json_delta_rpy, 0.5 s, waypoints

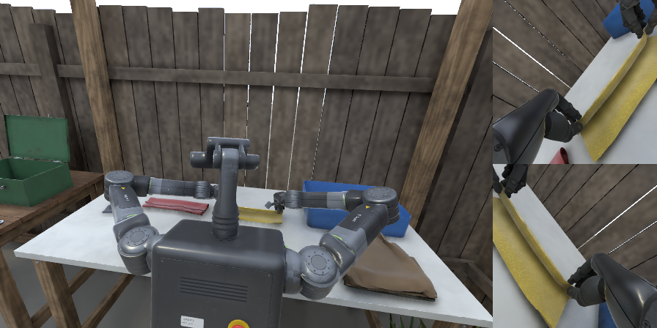R 610 -148 50, 37 -1 -93, 86 37 34, 0, tips 15 37 125, 22 52 126, 1 52 127, -13 47 122, -28 49 109. L 606 128 55, 38 0 -93, -86 37 -35, 0, tips 15 -37 125, 22 -52 126, 4 -53 127, -12 -47 122, -27 -49 109. Base. Camera -367 -99 641, 93 11 -35, 13 -99 4

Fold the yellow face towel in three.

{"right": {"position": {"x": -18.4, "y": 0.6, "z": -16.4}, "rotation": {"roll": 0.1, "pitch": -4.0, "yaw": 0.0}, "thumb": {"thumb_x": 4.3, "thumb_y": 37.5, "thumb_z": -19.3}, "index": {"index_x": -3.4, "index_y": -24.1, "index_z": -11.8}, "middle": {"middle_x": 4.6, "middle_y": -13.8, "middle_z": -7.6}, "ring": {"ring_x": 0.0, "ring_y": 0.7, "ring_z": 0.0}, "little": {"little_x": 0.1, "little_y": 0.0, "little_z": 0.0}}, "left": {"position": {"x": -20.7, "y": 0.7, "z": -20.9}, "rotation": {"roll": 0.1, "pitch": -3.6, "yaw": -0.2}, "thumb": {"thumb_x": 3.7, "thumb_y": -30.1, "thumb_z": -13.7}, "index": {"index_x": -3.2, "index_y": 20.0, "index_z": -9.1}, "middle": {"middle_x": 0.6, "middle_y": 11.6, "middle_z": -6.3}, "ring": {"ring_x": 0.0, "ring_y": -0.8, "ring_z": 0.0}, "little": {"little_x": -0.4, "little_y": -0.8, "little_z": 0.0}}, "base": {"forward": 0.0, "left": -0.1, "turn_left": 0.0}}
